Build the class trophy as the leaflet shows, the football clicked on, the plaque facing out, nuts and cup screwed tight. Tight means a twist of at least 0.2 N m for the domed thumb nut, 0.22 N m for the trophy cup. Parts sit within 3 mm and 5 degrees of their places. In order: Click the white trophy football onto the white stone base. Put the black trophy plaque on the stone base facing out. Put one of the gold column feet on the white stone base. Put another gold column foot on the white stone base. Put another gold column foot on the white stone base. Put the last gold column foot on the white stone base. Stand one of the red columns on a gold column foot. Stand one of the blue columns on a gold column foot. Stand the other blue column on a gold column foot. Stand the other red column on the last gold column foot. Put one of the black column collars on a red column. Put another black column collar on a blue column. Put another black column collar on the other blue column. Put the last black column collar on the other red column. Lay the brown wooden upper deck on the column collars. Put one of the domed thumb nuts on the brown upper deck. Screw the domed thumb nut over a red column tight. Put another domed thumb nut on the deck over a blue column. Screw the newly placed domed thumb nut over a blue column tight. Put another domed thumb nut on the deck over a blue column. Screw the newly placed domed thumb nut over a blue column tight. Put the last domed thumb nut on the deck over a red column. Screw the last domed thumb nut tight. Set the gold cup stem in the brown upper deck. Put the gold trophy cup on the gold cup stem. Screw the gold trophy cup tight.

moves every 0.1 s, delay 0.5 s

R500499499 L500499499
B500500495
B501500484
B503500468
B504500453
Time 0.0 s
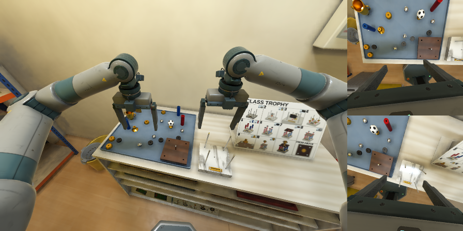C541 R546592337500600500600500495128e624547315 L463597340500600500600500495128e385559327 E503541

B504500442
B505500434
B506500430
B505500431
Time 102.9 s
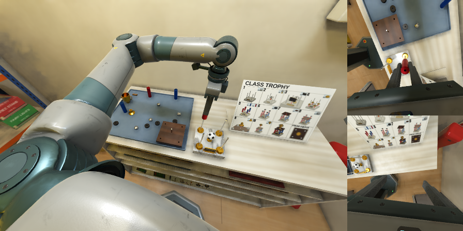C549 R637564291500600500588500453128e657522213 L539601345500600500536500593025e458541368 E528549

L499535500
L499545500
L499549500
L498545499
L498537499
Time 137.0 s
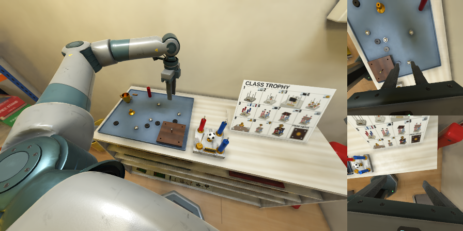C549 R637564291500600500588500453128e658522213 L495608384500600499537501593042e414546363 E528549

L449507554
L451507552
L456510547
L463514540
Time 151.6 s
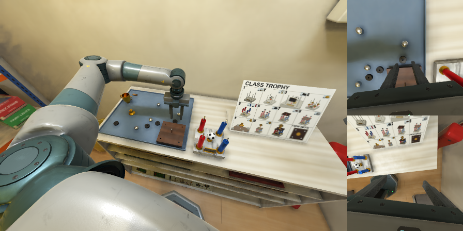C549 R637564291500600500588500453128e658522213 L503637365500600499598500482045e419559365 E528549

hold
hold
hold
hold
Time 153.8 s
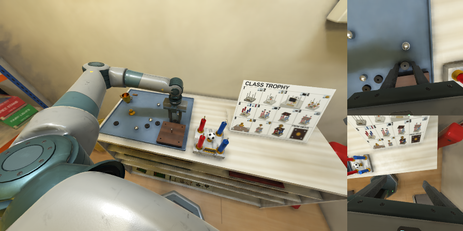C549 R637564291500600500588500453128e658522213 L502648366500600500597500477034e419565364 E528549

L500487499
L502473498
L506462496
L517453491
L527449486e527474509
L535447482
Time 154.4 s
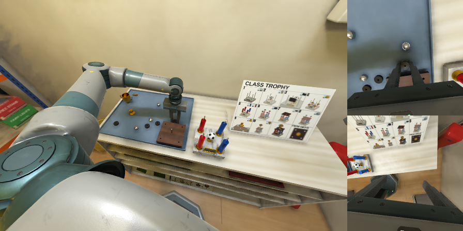C549 R637564291500600500588500453128e658522213 L502647366500600500597500477031e418564364 E528549

L539446480
L539446480
L539447480
L539451480
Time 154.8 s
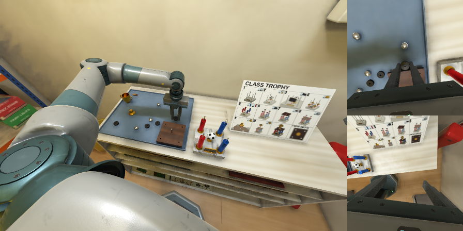C549 R637564291500600500588500453128e658522213 L504637365500600500597500477031e420560365 E528549

L538456480
L538466480
L536476481
L532484483e535488499
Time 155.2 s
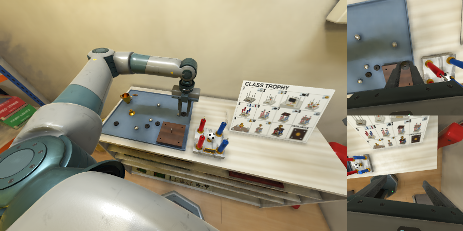C549 R637565291500600500588500453128e658522213 L517619359500600500597500477031e435549368 E528549

L526488486
L518492490
L511494493
L506497496
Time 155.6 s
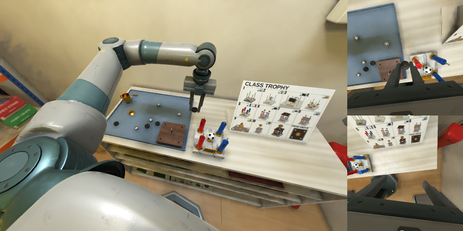C549 R637564291500600500588500453128e658522213 L530606353500600500597500477031e449543369 E528549

hold
hold
hold
hold
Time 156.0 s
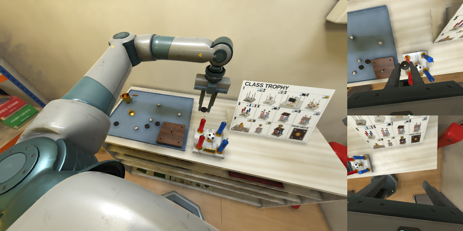C549 R637565291500600500588500453128e658522213 L538602349500600500597500477031e456540368 E528549

hold
hold
L498499500
L497499500
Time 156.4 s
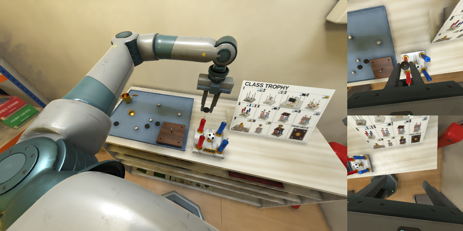C549 R637565291500600500588500453128e658522213 L540602348500600500597500477031e458540368 E528549

hold
hold
hold
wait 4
L498504495
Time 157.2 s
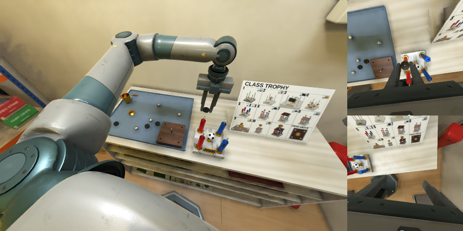C549 R637565291500600500588500453128e658522213 L540602348500600500597500477031e457540368 E528549

L497508491
L497513489
L497514490
L497514492
L498513496
L498513498
L499512499
L499511499
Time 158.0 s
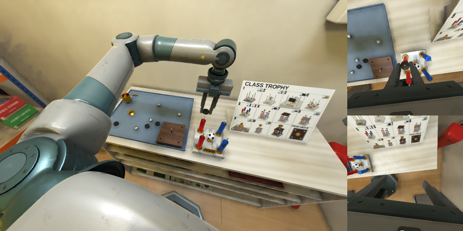C549 R637565291500600500588500453128e658522213 L539604346500600500597500477031e457541368 E528549

L499510499
hold
hold
hold
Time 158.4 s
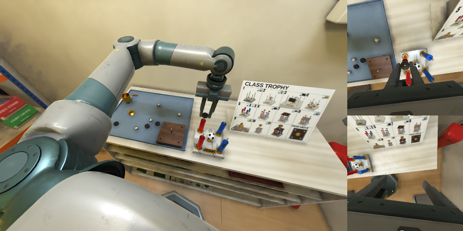C549 R637565291500600500588500453128e658522213 L539609345500600500597500477031e457544369 E528549

hold
L498505500
L498509500
L498512500
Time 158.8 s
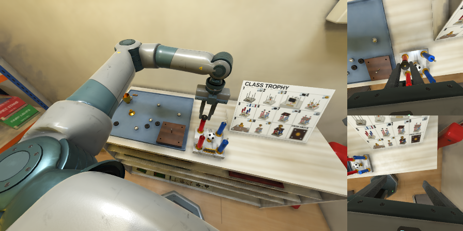C549 R637565291500600500588500453128e658522213 L539612344500600500597500477031e458546369 E528549

L499511499
L499508499
hold
hold
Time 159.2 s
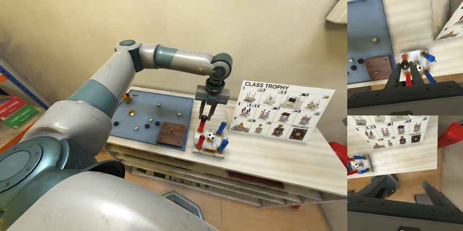C549 R637565291500600500588500453128e658522213 L539614345500600500597500477031e457547369 E528549

hold
hold
L499500500500500500515
L499500500500500500511
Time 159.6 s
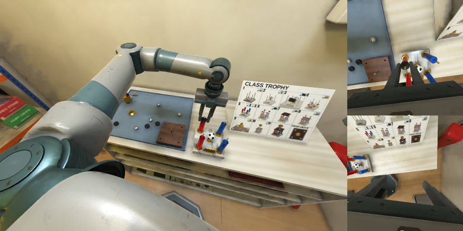C549 R637565291500600500588500453128e658522213 L539617344500600500597500477031e458549369 E528549

hold
hold
hold
hold
L498492499
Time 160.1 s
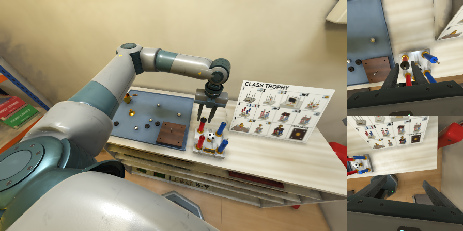C549 R637565291500600500588500453128e658522213 L539617345500600500597500477042e458549369 E528549

L498484499
L495470500500499499500
L490459502500496499500
L478458505500490500500
L465467509500484500500e467479499
L455487512500479500500
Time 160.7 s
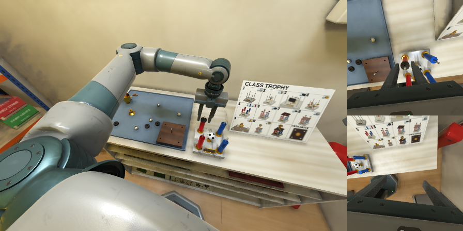C549 R637565291500600500588500453128e658522213 L539616344500600500597500477042e458549369 E528549

L450506513500477500504
L448521513499476500500
L448529513499475500500
L448533513500475500500
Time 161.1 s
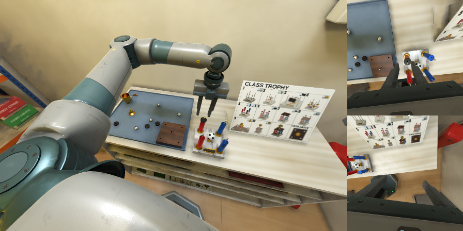C549 R637565291500600500588500453128e657522213 L535605346500600500598500483042e454543369 E528549

L448534513500475501500
L448534513500476501500e448519489
L449534514500476500500e447517485
L448534513500476500500e449515483
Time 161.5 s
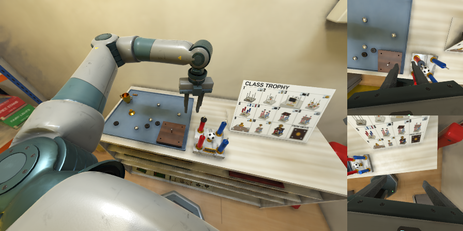C549 R637564291500600500588500453128e658522213 L518607350501600500599499511046e435543368 E528549

L449534513500476500500
L450533512500476500500
L452531512500477500500
L455530511500479500500
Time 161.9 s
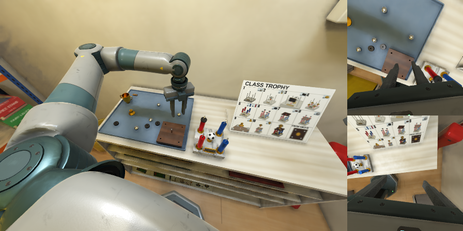C549 R637564291500600500588500453128e658522213 L504617354500600500594500535046e421549366 E528549

L461528510500481500500
L470527507500486500500
L480525505500490500500
L489520502
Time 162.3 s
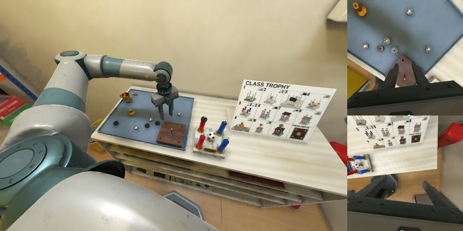C549 R637563291500600500588500453128e658522213 L488627359501600500581500559046e405553360 E528549

L494515501
L498508500501499500500
hold
L499501499
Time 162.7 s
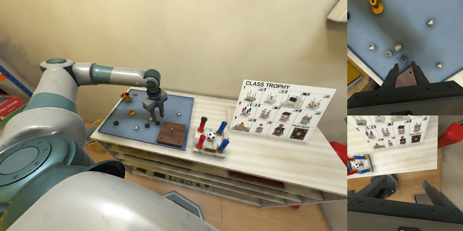C549 R637563291500600500588500453128e658522213 L476637362501600499568500573046e393557353 E528549

hold
hold
hold
L500499499
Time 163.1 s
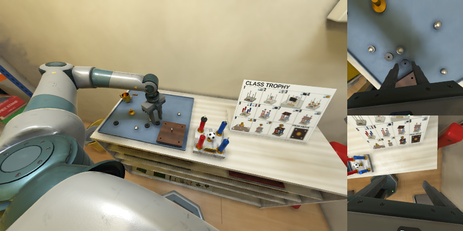C549 R637563291500600500588500453128e658522213 L474642363501600500565500576046e391559352 E528549

hold
L501499499
hold
L501499499
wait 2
L500499499
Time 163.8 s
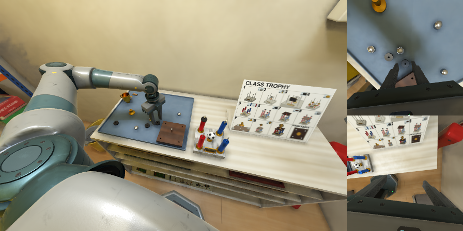C549 R637563291500600500588500453128e658521213 L474642363501600500565499576046e391559352 E528549

hold
L500500499
L499504499
L499509499
L499514500
L499515500
hold
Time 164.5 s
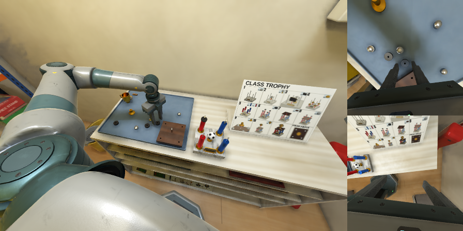C549 R637563291500600500588500453128e658521213 L475642363501600500565499576046e391559352 E528549

hold
L500501499
hold
L500500500500500500460
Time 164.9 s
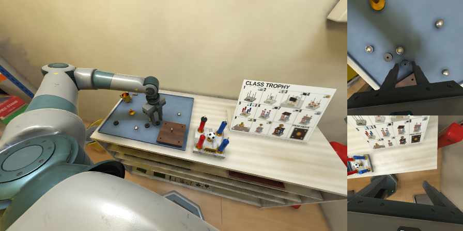C549 R637563291500600500588500453128e658521213 L474646363501600500565500576046e391561352 E528549

L500500500500500500460
L499499500500500500469
hold
L499499499
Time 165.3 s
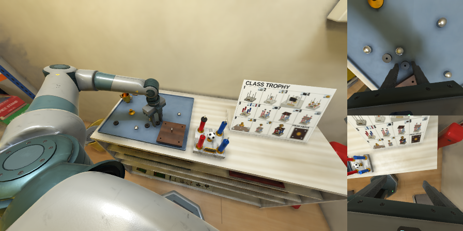C549 R637563291500600500588500453128e658521213 L474647363501600500565500576046e391562352 E528549

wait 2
L500493499
L501485499
L504471498
L511460496
L526455493
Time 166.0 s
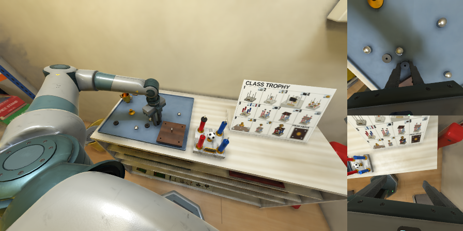C549 R637563291500600500588500453128e658522213 L474647363501600500565500576030e391562352 E528549

L542455489e540484523
L554459486e554483529
L560461485
L561462484
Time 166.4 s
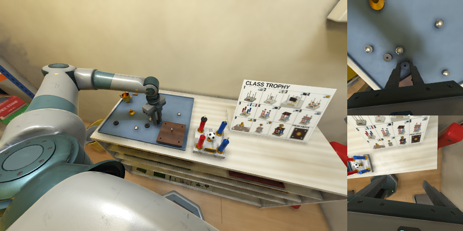C549 R637563291500600500588500453128e658521213 L475643363501600500565499576030e391560352 E528549

L561460484500501500500
L561461483
L561462483
L562462484
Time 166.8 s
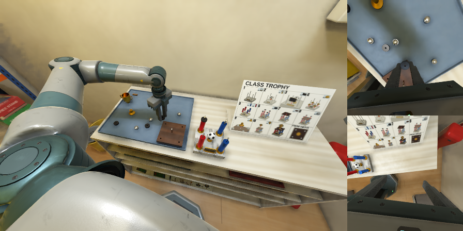C549 R637563291500600500588500453128e658522213 L486630360501600500565499576030e401556358 E528549

L562464484
L564469483e571478504
L566477483
L567484483
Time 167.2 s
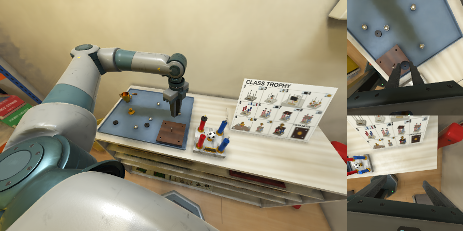C549 R637562291500600500588500453128e658521213 L505616355500600500566500576030e421548365 E528549

L565490483
L560493484
L553494486
L543495488
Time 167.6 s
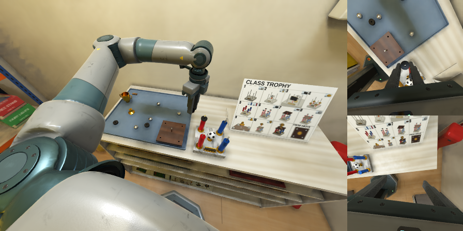C549 R637562291500600500588500453128e657521213 L526605350500600500566500575030e443542369 E528549

L534495491
L524496493
L516497496
L508498497
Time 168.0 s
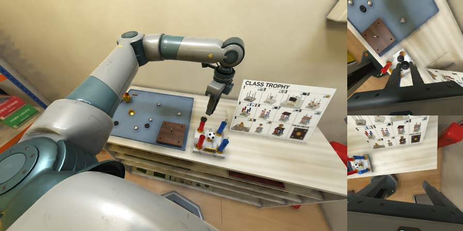C549 R637563291500600500588500453128e657522213 L547602345499600500566501575030e465539367 E528549

L503499499
hold
hold
hold
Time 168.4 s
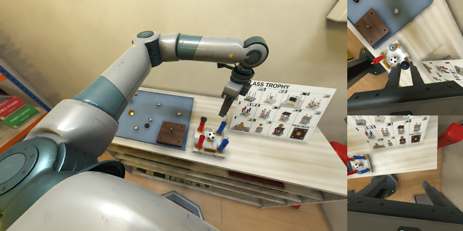C549 R637563291500600500588500453128e657521213 L559601342500600500566500575030e477539364 E528549

hold
hold
L497499500
hold
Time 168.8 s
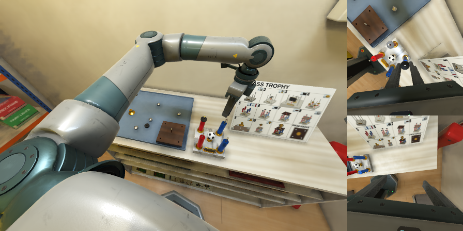C549 R637563291500600500588500453128e657521213 L562600342500600500566500575030e480538364 E528549

hold
hold
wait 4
L502504496
L505508494
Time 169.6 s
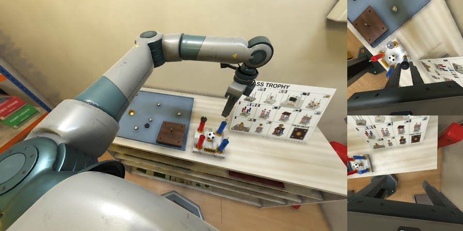C549 R637563291500600500588500453128e657521213 L562600342500600500566500575030e479539364 E528549

L507513492
L507514492
L504515494
L501513496
L499512498
L499512499
L499511499
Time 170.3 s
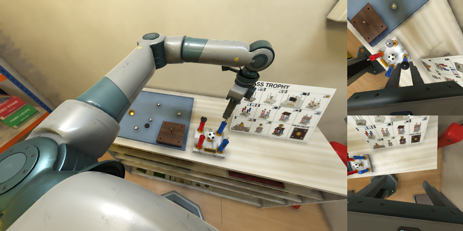C549 R637563291500600500588500453128e657521213 L563603340500600500566500575030e481540363 E528549

L499510499
L499506500
L499503500
hold
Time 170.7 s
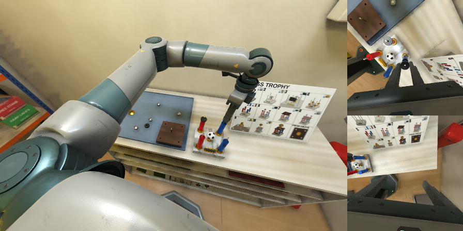C549 R637563291500600500588500453128e657521213 L564608339500600500566500575030e483542363 E528549

hold
L499502501
L499502502
L499502503
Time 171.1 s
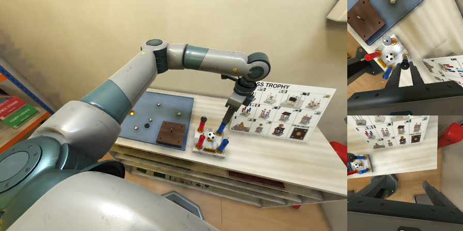C549 R637563291500600500588500453128e657521213 L565610339500600500566500575030e483544363 E528549

hold
L499499501
L498499499
hold
hold
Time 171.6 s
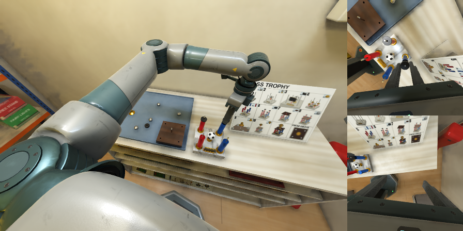C549 R637563291500600500588500453128e657521213 L565611339500600500566500575030e483545364 E528549

hold
hold
L499504499
L499509499
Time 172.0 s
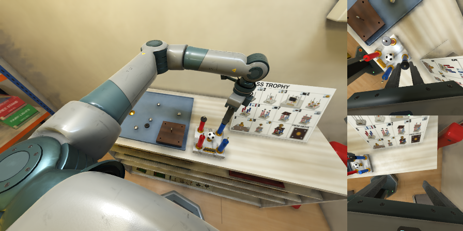C549 R637563291500600500588500453128e657521213 L564611339500600500566500575030e483545363 E528549

L499512499
L499511499
L498508499
L498504499
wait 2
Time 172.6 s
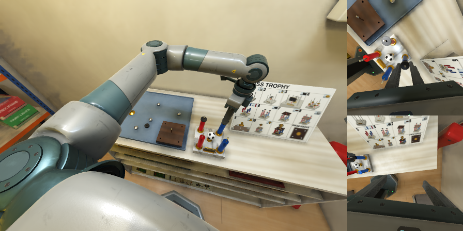C549 R637563291500600500588500453128e657521213 L564612339500600500566500575030e483546363 E528549

L499499500500501500514
L499499500500501500512
hold
L499499499500500500500
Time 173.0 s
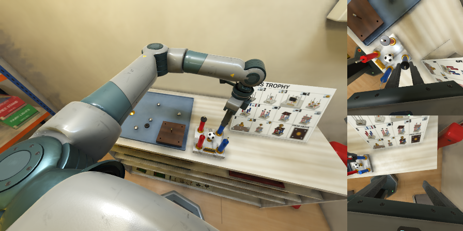C549 R637563291500600500588500453128e657521213 L564616339500600500566500575030e483548363 E528549

hold
hold
L498493500
L498485500
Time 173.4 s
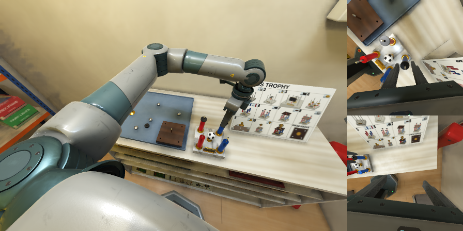C549 R637563291500600500588500453128e657521213 L564616339500600500566500575042e483548363 E528549

L495470500
L489459501500501500500
L474459503500504500500
L457467507500506500500e461480509
L442483509500509500500
L433496511500510500500
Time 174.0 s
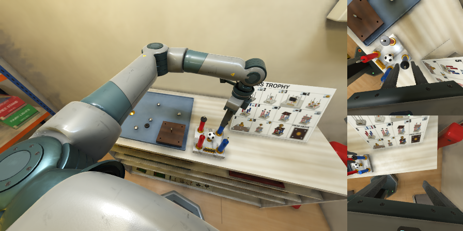C549 R637563291500600500588500453128e657521213 L564614339500600500566500575042e483547363 E528549

L429505511500511501500
L427509512500511501504
L427513512499511501500
L428517511499511501500
